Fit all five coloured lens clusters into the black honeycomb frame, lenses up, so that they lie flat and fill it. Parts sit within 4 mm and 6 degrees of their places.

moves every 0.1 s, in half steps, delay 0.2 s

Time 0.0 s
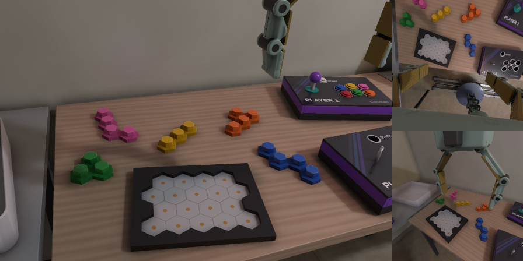C535 R552551364500600500595500532176e614386303

hold
B500503500
B500510500
B500520500
B501530500
B501539500
B500546500
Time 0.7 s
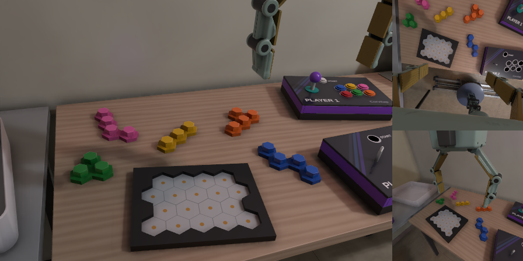C535 R545550362499600500595501532176e606386300

B501552500
B501557499
B500561499
B501563500
B501563500
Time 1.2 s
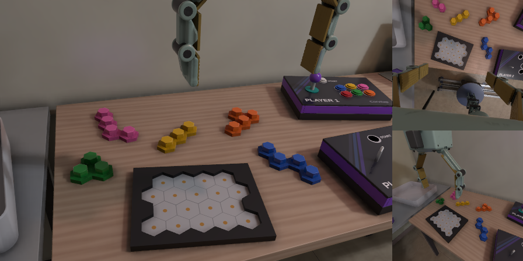C535 R517550353500600500595500532176e579386291

B501562500
B501559500
B500554500
B500547500
B501540500
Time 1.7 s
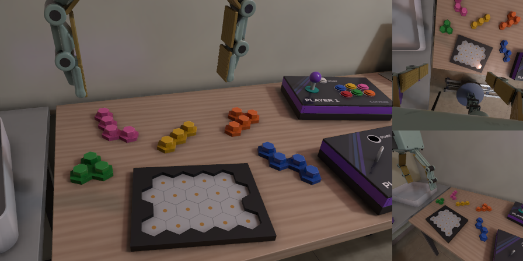C535 R485551342500600500595500532176e547386281

B501533499
B500524499
B500514500
hold
hold
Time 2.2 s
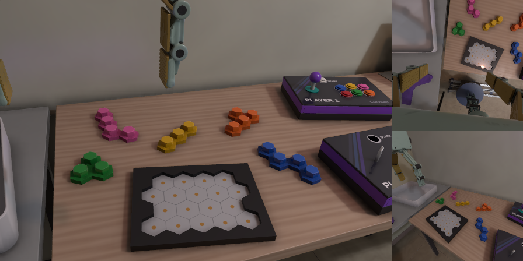C535 R470551338501600500595499532176e531386276

R491510523500500500460 B500500500
R478522550500500500460
R467538573499502502460
R465546584499502502460
R462556589502500501460
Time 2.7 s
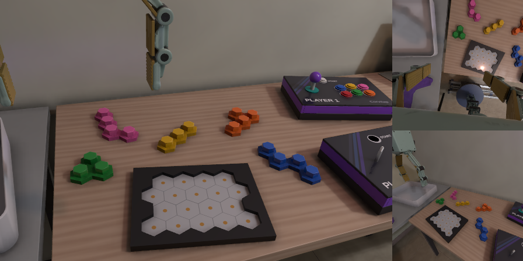C535 R466555347501600499595500532151e527392283

R462566585502500501460
R466570578503502502466
R469578572
R473588563
R476596553
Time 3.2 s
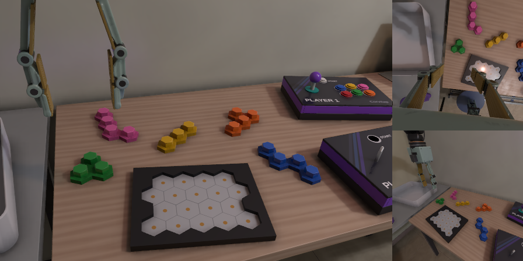C535 R456573369501600498595499531087e516414302

R483602541
R487602530505502503500
R492588518
R496570507
R499544502
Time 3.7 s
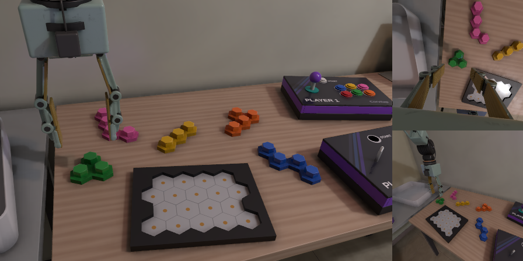C535 R452599379501600498595499530088e508435315

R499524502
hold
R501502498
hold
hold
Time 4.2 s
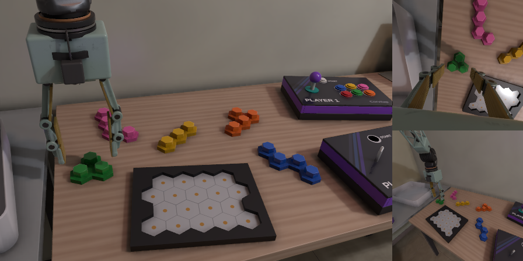C535 R452606380500600500595500530088e506438316

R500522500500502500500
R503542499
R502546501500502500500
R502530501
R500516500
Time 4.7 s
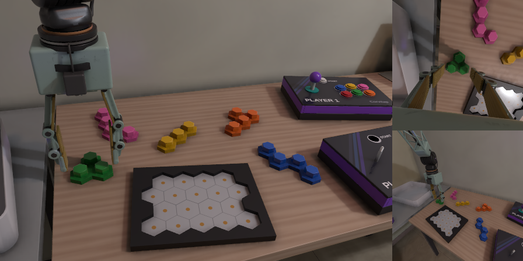C535 R452613380500600500596500529088e505443318

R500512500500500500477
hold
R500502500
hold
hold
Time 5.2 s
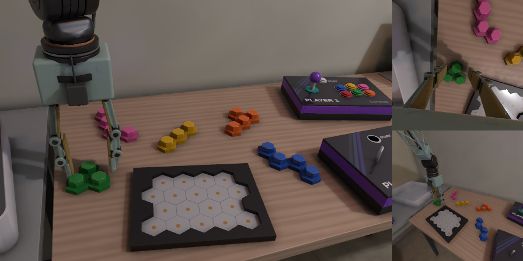C535 R452615380500600500596500528065e504444319

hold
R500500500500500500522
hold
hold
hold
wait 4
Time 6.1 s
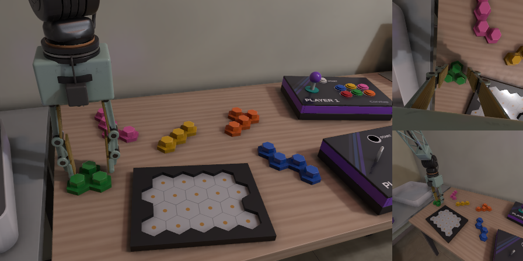C535 R452615380500600500596500528071e504444319

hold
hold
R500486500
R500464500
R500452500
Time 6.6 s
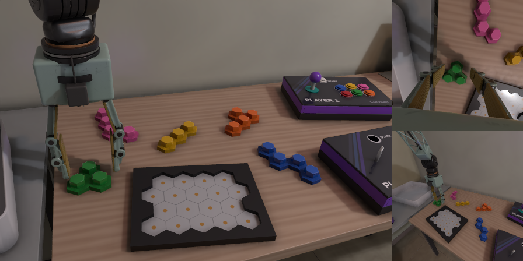C535 R452615380500600500596500528087e505444319

R500458500
R500472500500500500500
hold
hold
hold
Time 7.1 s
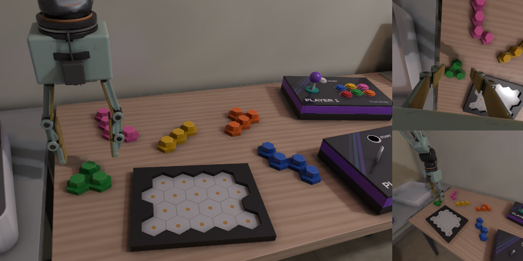C535 R452605380500600500596500528087e507437316

hold
R500498500
R501498498500498500500
hold
hold
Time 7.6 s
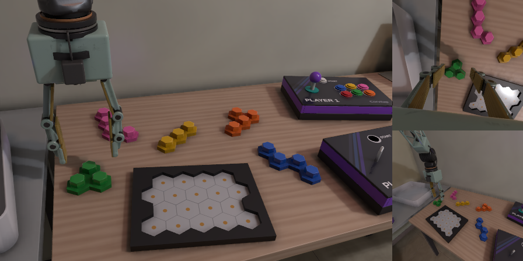C535 R452605380500600500596500529086e507437316

hold
R502500485500502500500
R503500471500504500500
R503498467500506500500
R503498474500506500500
R504500481498504499500
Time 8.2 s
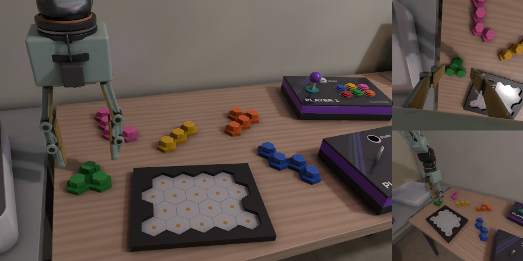C535 R453605375500600500596500527087e507434313

R500502488498504499500
hold
hold
hold
hold
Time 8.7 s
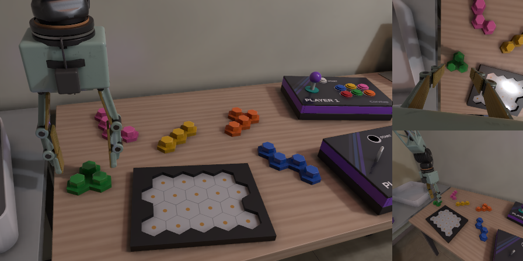C535 R453605372500600500597500524087e506433312

R500522500
R500542500500502500500
R499546502
R500530500
R500518500
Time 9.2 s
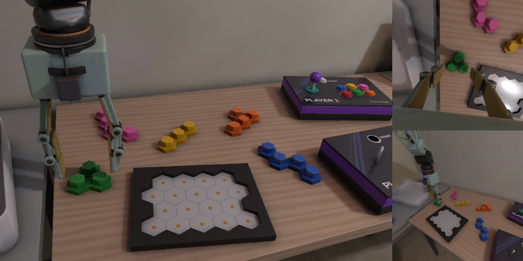C535 R453611372500600499597500523087e504438314

R500512500502500501478
hold
R500500500
R500502500
hold
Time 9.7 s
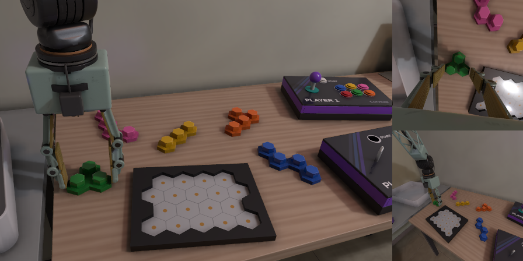C535 R453615372500600500597500523075e504440315

hold
R500474500500500500493
R504448498500500500504
R527434493498502499500
R552444491498504499500
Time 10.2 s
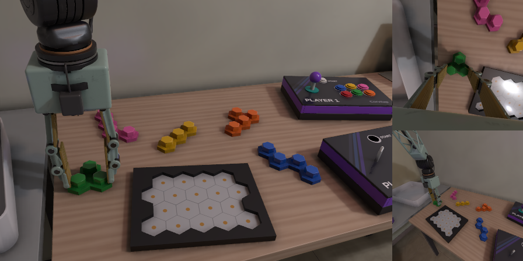C535 R453611372500600501597500523070e505436313

R574464488498506499500
R587484486498506499500
R591500483497508498500
R592500482498508496500
R591506483499508497500
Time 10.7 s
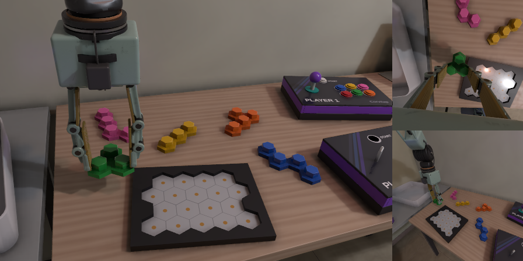C535 R471601369499600501598501518070e518422312

R585516485499508497500
R557528489
R528536496
R507532500
R502518501499500497500
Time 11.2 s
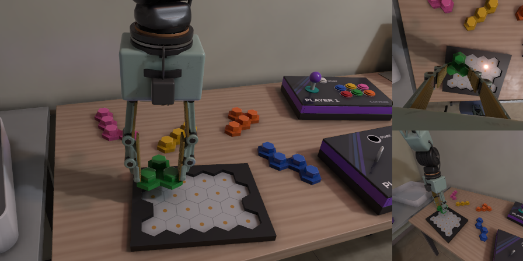C535 R491605365498600501599502512070e526420316

R501506498
hold
hold
hold
hold
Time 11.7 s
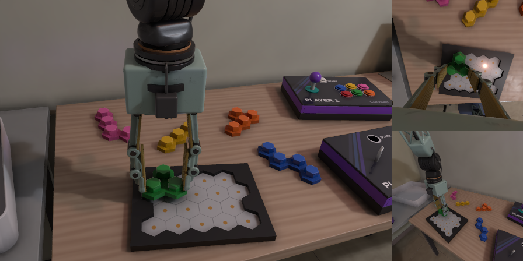C535 R492609365500600500599500512070e524422317

R499502502
R499506502
R500510500500502500500
R498510499
R498510499
R500510500
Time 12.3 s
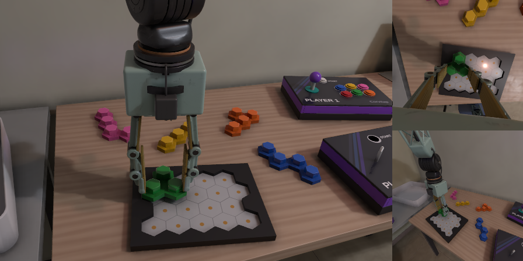C535 R491611365500600500599500512070e524423318

R500510500
hold
hold
hold
R500500500500500500510
